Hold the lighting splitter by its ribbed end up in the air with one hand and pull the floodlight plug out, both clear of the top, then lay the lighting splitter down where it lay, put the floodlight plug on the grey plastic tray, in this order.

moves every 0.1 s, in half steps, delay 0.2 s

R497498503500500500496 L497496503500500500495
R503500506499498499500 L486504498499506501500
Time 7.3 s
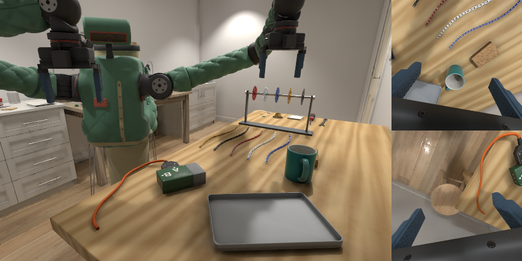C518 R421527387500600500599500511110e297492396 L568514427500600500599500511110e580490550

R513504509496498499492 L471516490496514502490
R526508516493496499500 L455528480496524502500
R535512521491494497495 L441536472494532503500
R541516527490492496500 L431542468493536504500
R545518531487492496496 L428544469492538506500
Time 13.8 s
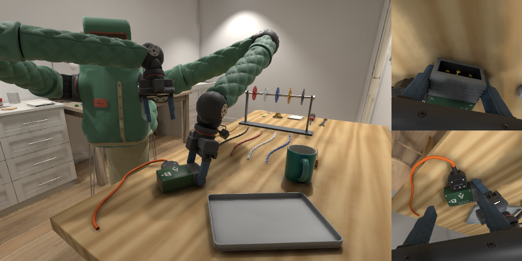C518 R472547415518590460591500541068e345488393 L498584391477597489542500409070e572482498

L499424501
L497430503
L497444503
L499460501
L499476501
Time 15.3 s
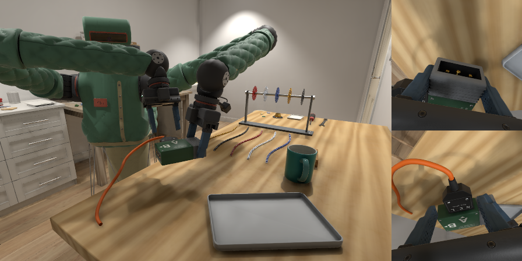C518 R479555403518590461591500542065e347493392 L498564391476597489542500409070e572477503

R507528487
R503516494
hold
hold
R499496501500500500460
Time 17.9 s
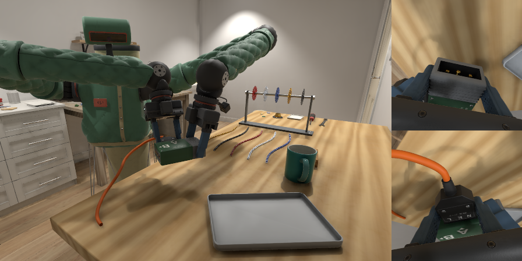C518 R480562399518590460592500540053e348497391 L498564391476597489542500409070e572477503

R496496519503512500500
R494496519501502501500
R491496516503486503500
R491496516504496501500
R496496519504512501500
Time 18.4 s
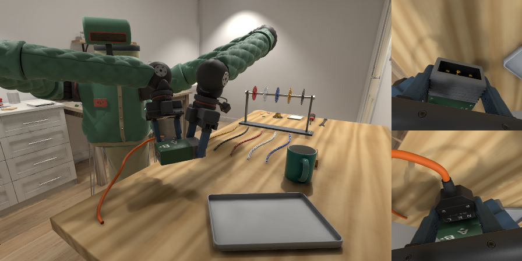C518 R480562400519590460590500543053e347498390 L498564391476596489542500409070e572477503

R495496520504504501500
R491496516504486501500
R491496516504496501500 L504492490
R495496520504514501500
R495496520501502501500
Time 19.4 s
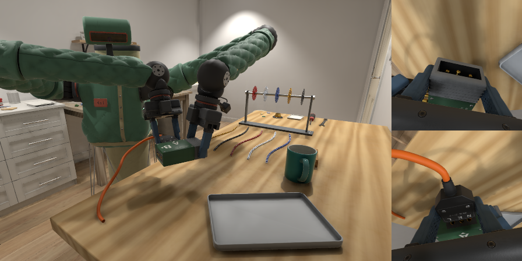C518 R479562402519591462591499542053e348497391 L499564390477596487546499411070e572477504

hold
hold
hold
hold
R495496509500494500500 L499496504499502501500
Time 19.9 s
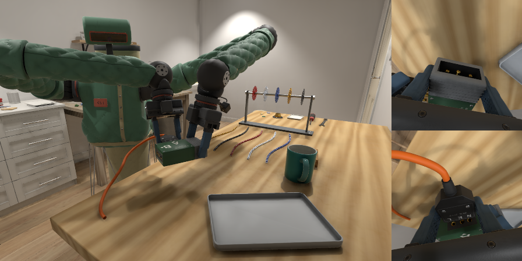C518 R479562403516591461593499537053e349497391 L498564390477596487546499411070e572477503

R489496515497490500500 L497496506500504500500
R484496526497492500500 L495494509501506501500
R480496536499496499500 L493494507501506501500
R480496542
R481496537 L497494503
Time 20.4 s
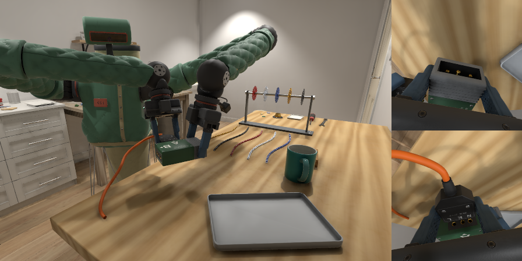C518 R477562406518590461591500542053e347496391 L498564391476596488543500410070e572477504

R488496524
hold
hold
hold
L497522503
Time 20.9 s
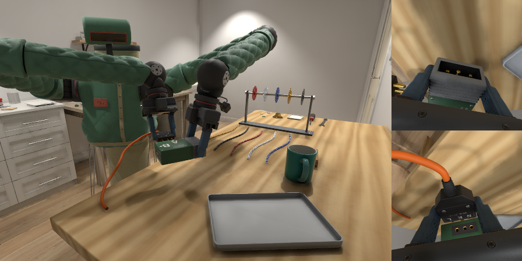C518 R474562412519590461591499542053e347496391 L498564391476596489542500409070e572477503

L499552504
L500574503
L500582500
L499568501499502499500
R497496503 L497546503
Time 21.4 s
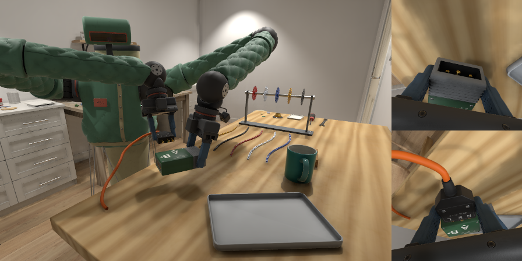C518 R474562412519590461591499542053e347496391 L498577391476596489542500409070e572481499

L497518503497500500500
hold
hold
L499498501
L499500501500500500524
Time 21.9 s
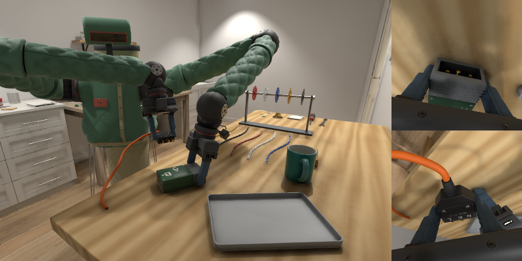C518 R474562412519590461591499542053e347496391 L498586391477597488542499409070e572482497

hold
hold
hold
hold
hold
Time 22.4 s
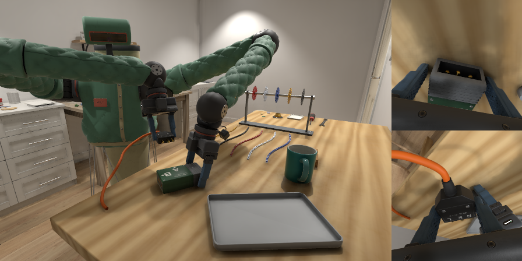C518 R474562412519590461591499542053e347496391 L498586391477597489542499409094e572482497

L504468504
L512442508
L527422512
R500494500 L542416514
R516486485500496500500 L561418513
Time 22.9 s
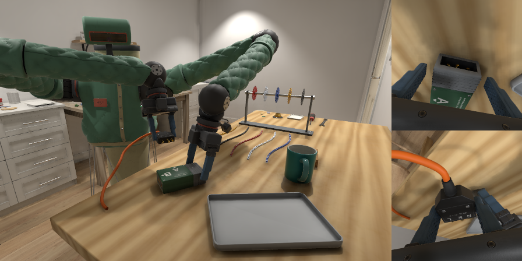C518 R474562412519590461591499542053e347496391 L501576393477597488542499409094e574482503

R537476466500492500500 L577426511
R556468446499486501500 L588432511
R569464435497484500500 L591434511
R574464430499482499500 L591432511
R574472430499482499500 L588432511
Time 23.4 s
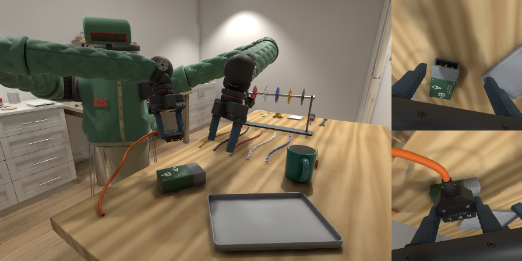C518 R486556401521590462587500550053e352496392 L522557395476596488542499409094e580490520

R577480424499482499500 L590430512
R579486424499482499500 L587434513
R579492424499482499500 L571446512
R579496424497480500500 L553458508
R578500425497480500500 L528476505
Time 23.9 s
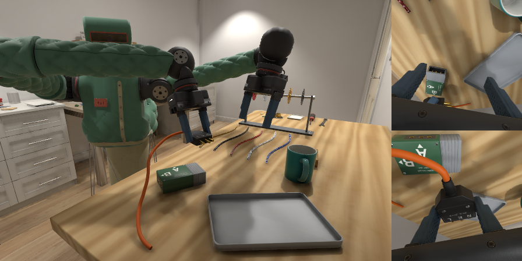C518 R507553382527590467578500563053e365500393 L545541398476596488542499409094e582496529

R577506427499482499500
R574520430499482499500
R573532431499482499500
R570546434497484500500
R564556440497486500500
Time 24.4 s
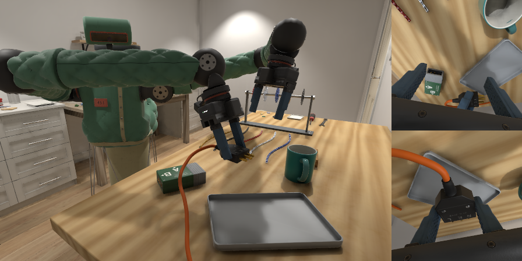C518 R528557362532590472565500576053e384510397 L549539398477597488542499409094e582496529

R554570451499488499500
R537578463499490499500
R518576481
R504570496
R497552503
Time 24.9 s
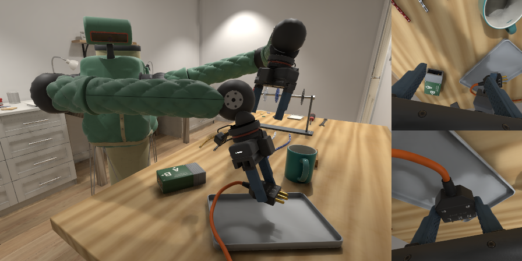C518 R540576350534590475558501582053e400524403 L549539398477597488542499409094e582496529

R497534503499500499500
R497514503
hold
hold
hold
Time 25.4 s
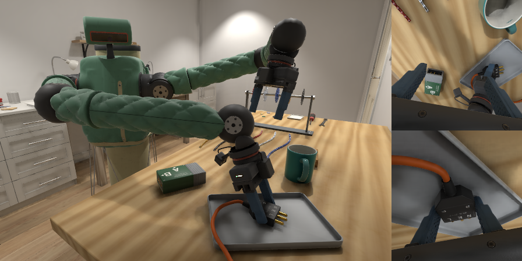C518 R540585350535590474558501582053e399529403 L549539398477597488542499409094e582496529

R497498503500500500523
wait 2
R499496501
R496482504
R489460509
R483434512
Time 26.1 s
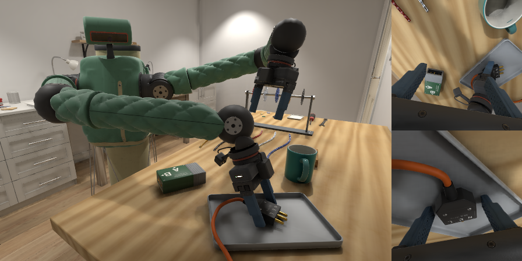C518 R540585350535590474558501582076e399528403 L549539398477597488542499409094e582496529

R479410513
R478398515
R479392516
R482404513
R485424510
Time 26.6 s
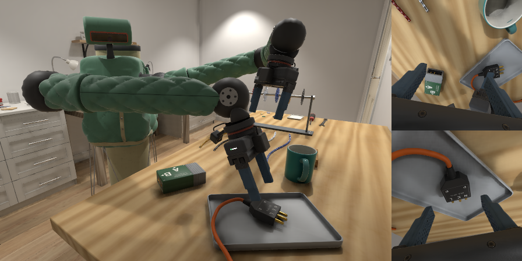C518 R536565353535590474558501581076e393516401 L549539398477597488542499409094e582496529

R490452507
R495478506
R497492503
hold
hold
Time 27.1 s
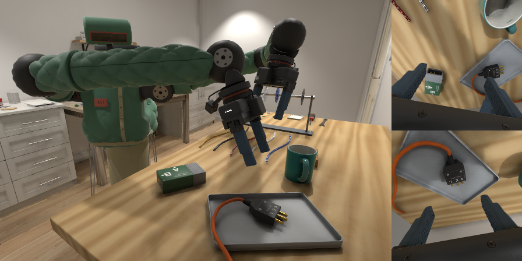C518 R534552355535590474558501581076e391510401 L549539398477597488542499409094e582496529

hold
hold
R497496503
hold
hold
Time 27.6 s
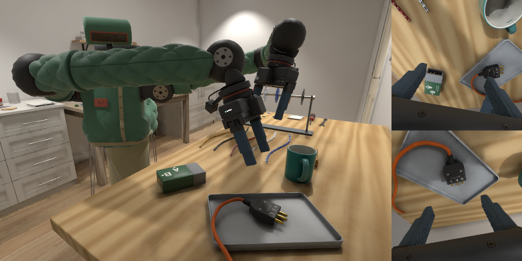C518 R534552355535590474558501582076e391510401 L549539398477597488542499409094e582496529

hold
hold
hold
hold
hold
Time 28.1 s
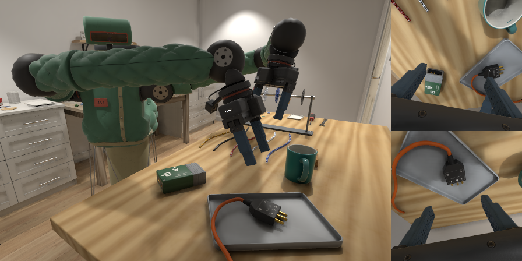C518 R534552355535590474558501582076e391510401 L549539398477597488542499409094e582496529

done
